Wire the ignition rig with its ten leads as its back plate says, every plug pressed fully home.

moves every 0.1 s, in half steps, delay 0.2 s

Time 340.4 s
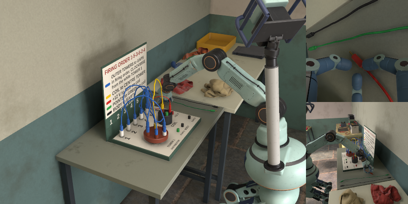C528 R517759746486579560519561423021t500482633i516509633m484509633e579658663

hold
hold
Rt500506500i496500501m504499501
R501504501
Ri495499500m505499500
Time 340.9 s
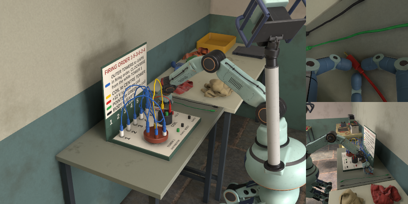C528 R517762746486579560518561423020t500482633i516507632m484508632e579660664

R499506501i495499500m505498500
R499506501t500499500i495499500m505498500
Ri495499500m505498500
Rt500500499i499501499m501500499
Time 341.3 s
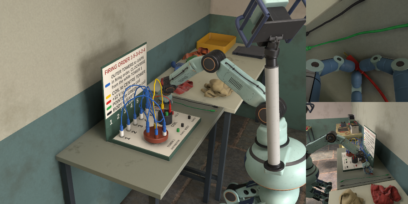C528 R517762746486579560519561423010t500487633i512506632m489506633e579660664

Rt500504498i495499497m505498496
Rt500505497i495499496m505498495
Rt500505498i493498496m507498496
R499502501i493497495m508497495
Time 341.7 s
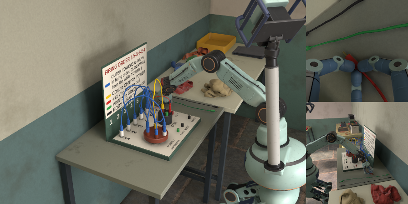C528 R517762746486579560519561423007t500487632i510504632m491504633e579660664

R500486500t500503499i492497494m508496494
R500464500499502501500i490496493m509496492
R503440494496506507500t500503499m510496492
R504428487490508513500t500503499
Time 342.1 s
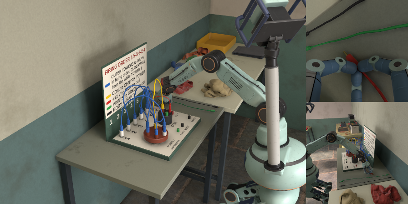C528 R517762746486579560519561423004t500490630i510504632m491504633e579659663

R508430480479516522500t500503498i490496493m511497492
R511440474471524530500t500504498i489496492m511496492
R512444467464528535500m512496491
R514446463461530535500t500505497i487495491m513495490
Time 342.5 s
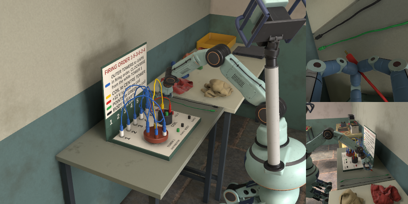C528 R518747743482582554507556418002t500492629i510503632m491502632e584650660

R513450457457530533500t500506497i486495490m514495489
R515456453454530533500i485494490m515494489
R513462449452530532500t500507496i485494489m516494488
R515468447451530528500t500507495i484493487m517493487
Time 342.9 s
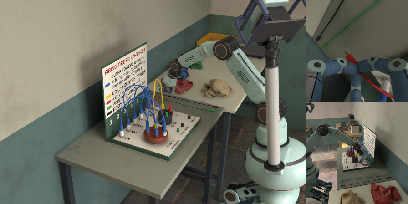C528 R520737736472588539480534408002t500493629i510503632m491502632e593639658

R512474445449530526500t500508495i483492487m518492486
R510478443448528525500
R512480445447526521500i483492486
R512482442444526521500t500509494m518492485
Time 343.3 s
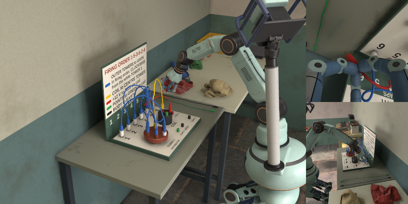C528 R522729722456589513453489412002t500493630i509503633m491502633e600633655

R515486442444526518500
R517494442442524516500
R523506447442520514500
R529520453444518512500
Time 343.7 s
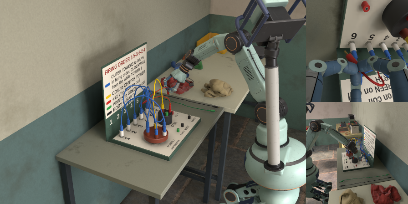C528 R525724709443581490442451435001t500493630i509503633m491502633e605630655

R525544466456512508500
R514562480475506503500
R507562490487502502500
R503548497
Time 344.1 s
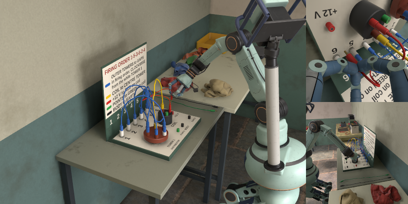C528 R529728699433568470441427467001t500493630i509503633m491502633e606632659

R501524499
hold
hold
R500500500
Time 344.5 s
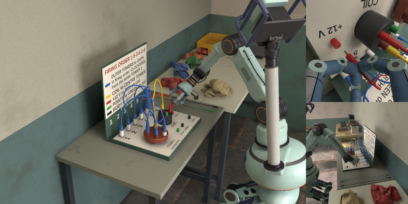C528 R530738698432565466441424472001t500493630i509503633m491502633e603637664

R500502500501500499500
R503506500504500496500
R506508500508500494500
R507510498510500493500
R507510498508500491500
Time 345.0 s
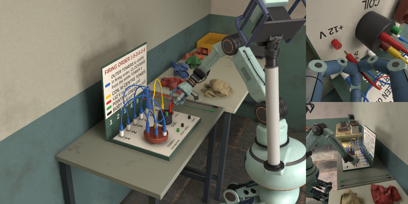C528 R530739698433567467440426470001t500493630i509503633m491502633e603637664

R503510500506500494500
R497508500
R494506500
R493506502
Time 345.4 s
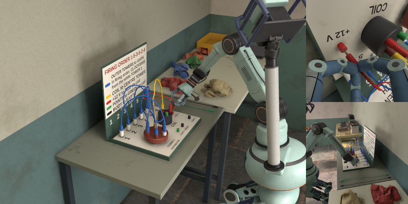C528 R532741698437572471437430466001t500493630i509503633m491502633e603635662

R493506502
R494506500
R497504500
R501504501
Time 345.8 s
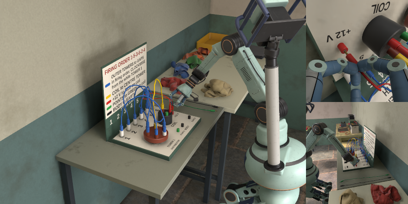C528 R531742698437572472436431466001t500493630i509503633m491502633e602636663

R503506500
R503506500
hold
hold
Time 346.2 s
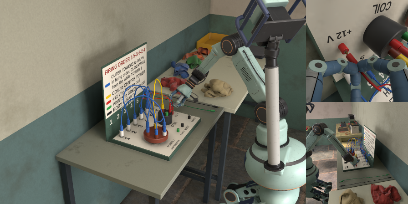C528 R530743698437572472437431466001t500494630i509503633m491503633e602637663

R500508500
R500514500
R500516500
R500514500
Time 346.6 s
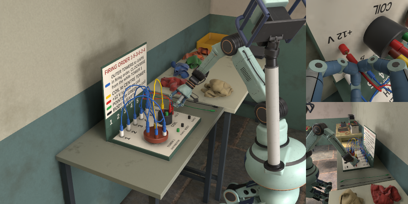C528 R531744698436572472437431466001t500494630i509503633m491503634e602637663

R500518500i482491486m519491485
R500520500
R499522499t500508494
R499520499i482491485m519491484
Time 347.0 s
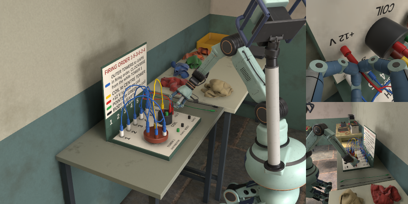C528 R531745698436572472437430466001t500495630i509504633m491504634e601638664

hold
hold
R499518499
hold
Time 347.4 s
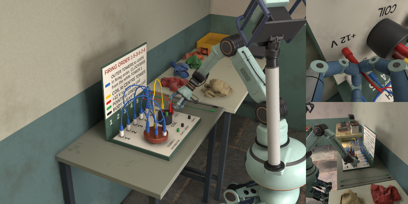C528 R531746698436572472437430466001t500495630i509505633m491504634e601638664

R499516499
R499506499
R499496499
R499496499
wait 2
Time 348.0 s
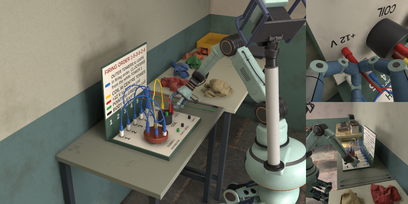C528 R531746698437572472436431466001t500495630i509504633m491504634e601638664

Rt500507495i484492487m517492486
R500500500t500500498i492497493m509497492
Rt500492501i502502498m499503497
Rt500490502i505505499m495505499
Ri506506500m494506500
Rt500495502m494505501
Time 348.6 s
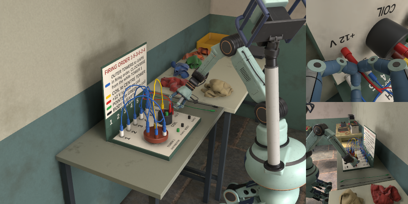C528 R531746698437572472436431466002t500492630i509503633m491503633e601638664

Rt500496500i504502500
Rt500497500i502501500
R503496503
R511486505
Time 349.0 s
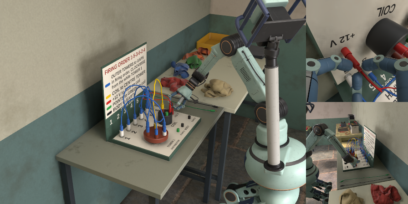C528 R531746698437572472437431466020t500483632i515509632m484509633e601638664

R524476510
R543462519500502492500
R557454525498504479500
R564460526499506463500
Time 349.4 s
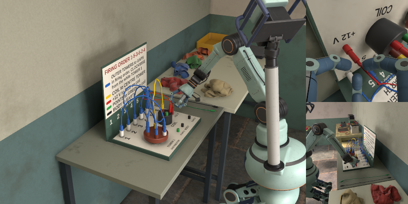C528 R535742700437572472436431466021t500481632i516509632m484509633e603636663

R564474526501508448500
R565486527502512441500
R568492530503514439500
R570498529506514439500
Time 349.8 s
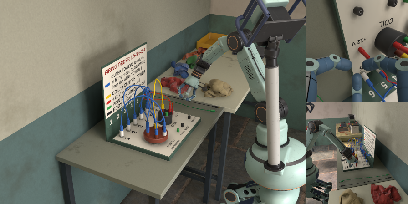C528 R547735704455585474420448469021t500481632i516509632m484510633e608631659

R571504527509514439500
R571508524512514439500
R572512520513516440500
R571518516515516442500
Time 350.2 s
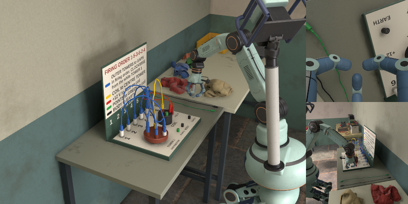C528 R565735711498598481402494479021t500481632i516509632m484510633e607631658

R572526514516516440500
R567536517520514442500
R561548517522512446500
R548562513518510456500
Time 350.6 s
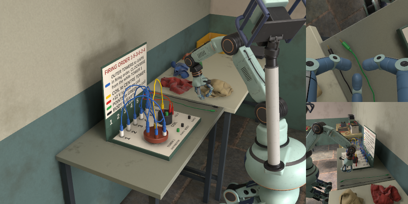C528 R582739715537592490407537493021t500481632i516509632m484510633e602635660

R533568509512506470500
R516560504507502484500
R506546500
R500524500
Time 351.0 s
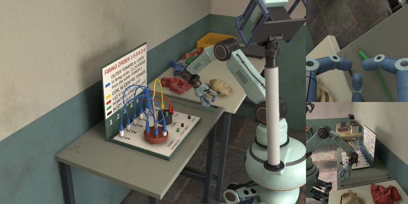C528 R592751718561579496421561504021t500481632i516509632m484510633e595645666

hold
hold
hold
R503514500500498500500
R506528500
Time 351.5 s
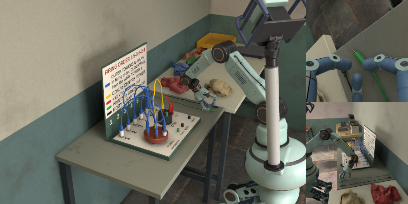C528 R592756718562579497422562504021t500481632i516509632m484510633e592649668

R506532500500498500500
R503528500
R500518500
hold
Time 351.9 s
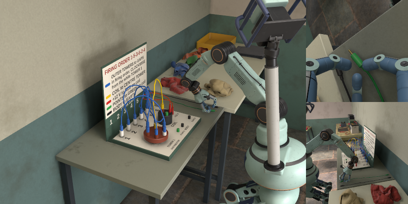C528 R593760718562578497422562503021t500481632i516509632m484510633e591651670

Ri500502501
Ri500503502m500503501
Rt500505500i496500501m504500501
R503504500
Rt500505500i495500500m505500500
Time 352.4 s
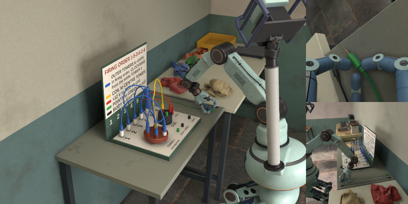C528 R593762718561579498421561503020t500481632i516507632m484507632e591651670

Rt500504500i495499500m505499500
R501504499t500504500i495499500m505499500
R501506499t500504500m505499500
Rt500499500i500501500m505499500
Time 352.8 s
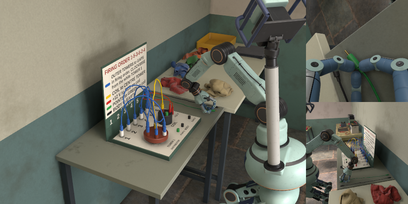C528 R593762718561579498421561503011t500487632i512505632m488505632e591651670

Rt500502499i496499498m504499498
Rt500503498i495498496m505498496
Ri494499497
hold
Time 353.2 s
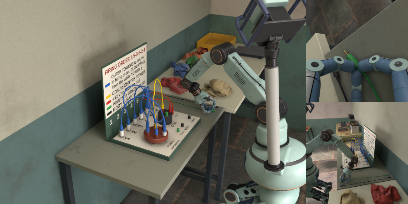C528 R593762718562579498421562503007t500488632i511504632m491504633e591652670

hold
hold
Rt500502500i494498496m506498495
R501500501
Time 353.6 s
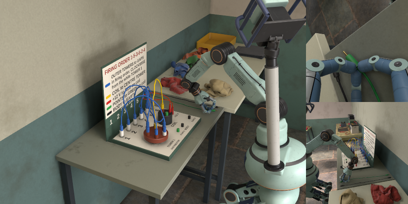C528 R593762718562579498421562503005t500490630i510504632m491504633e591652670

R501482501t500503500i492497495m508497494
R499458499
R491436489499500504500t500503499i491497494m509497493
R481424476495498511500i490496493m510496492
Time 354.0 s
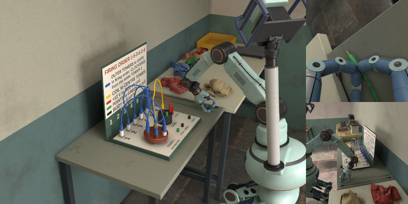C528 R593761718562579498421562503004t500491631i510504632m491504632e592651670

R468418458486492526500t500504497
R455420443479488539500i489496493
R445428430475486548500i489496492m511496492
R438440423474484553500t500504497m512496491
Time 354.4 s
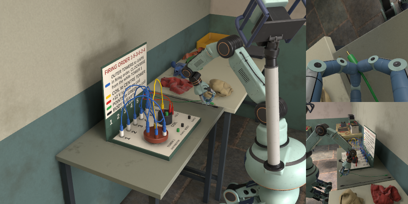C528 R587743711550586495414550496002t500493630i510503632m491503632e597639662

R431450419475482557500i488496491m513496491
R429460415477482558500i487495490m513495490
R431470413480484558500t500505496m514495489
R431472413481484560500t500506496i486495489m515495489
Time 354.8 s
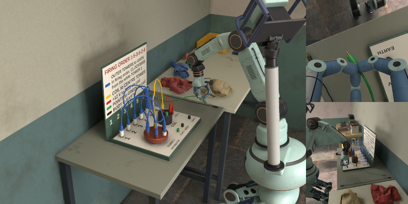C528 R574732697520597484403517480002t500493629i510503632m490503632e607626649

R429472409484482562500i485494489m515494488
R431476408487482562500i485494488m516494488
R432482409488484561500
R429492409491486561500
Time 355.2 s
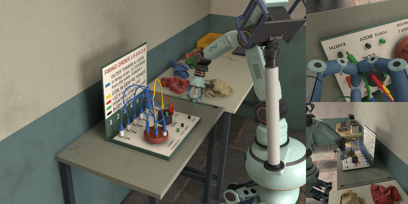C528 R556725675476593471412467467002t500493629i510503632m491503632e615619638

R428512408494488561500
R439534422495490551500t500508495i484493488m517493487
R458556448496494533500
R477566475499498516500
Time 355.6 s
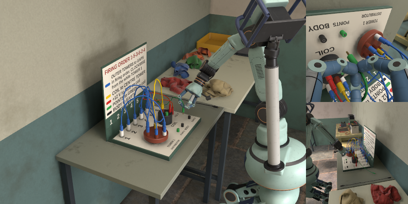C528 R542724657447576463434435462002t500493629i510503632m491503632e618617634

R491560489499500507500
R499544496i483493486
R500522500
hold
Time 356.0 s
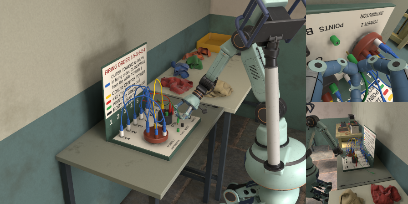C528 R536737650436566460447425461002t500493630i510503632m491503633e609622640

hold
hold
hold
R500502500503500494500
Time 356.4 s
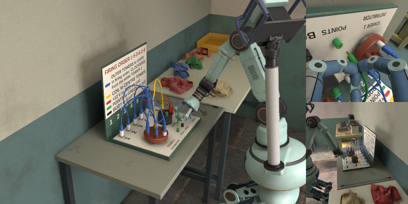C528 R536739650436566460447425462002t500493630i510503632m491503633e607623642

R499504499507500487500
R497506497510500484500
R497508497511500483500
R499506499510500484500
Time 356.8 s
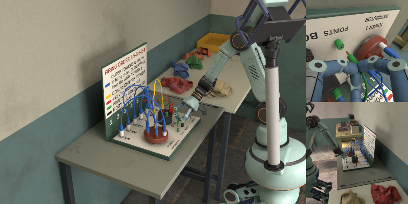C528 R536739649440571462442429459002t500493630i510503632m491503633e608622641

R500504500507500487500
R500504500504500493500
hold
R500500500
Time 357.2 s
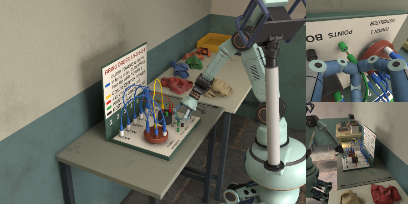C528 R535741649448579467436438455002t500493630i510503632m491503633e608621638

hold
hold
R506500500
R508500500
R506502500
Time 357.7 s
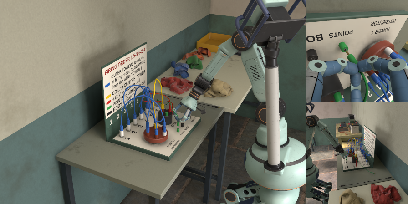C528 R536741649448579467435439455002t500493630i510503632m491503633e608621638

R500504500
R494506500
R492506500
R493506502
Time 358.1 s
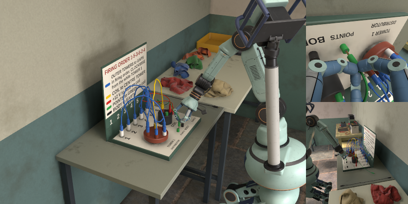C528 R536741649448579467435438455002t500493630i510503632m491503633e608621638

R494506500
R499506499
R501506499
R503506500
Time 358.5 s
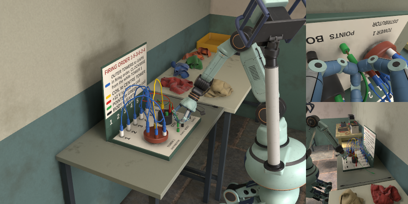C528 R535743649448579467435438455002t500493630i510503632m491503633e607622639

R503504500
hold
hold
hold
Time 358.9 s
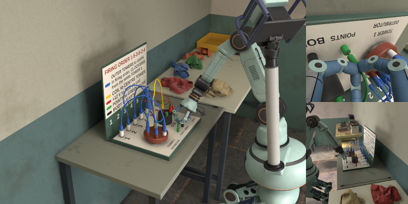C528 R536743649448579467435438455002t500494630i510503632m491503633e607622639

hold
R500508500
R500512500
R500514500
R500514500
R500516500
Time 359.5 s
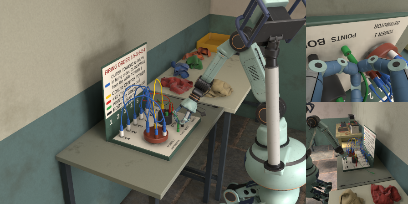C528 R536744649448579467435438455002t500494630i510503632m491503633e606623640

R500518500
R499520499
R500518500
R499518499
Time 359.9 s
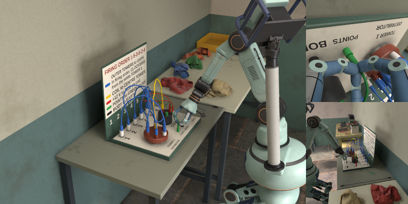C528 R536746649448579467436438455002t500494630i510504632m491503633e605624640

R499518499500500497500
Ri483491488
R499516499t500506496
R499514499
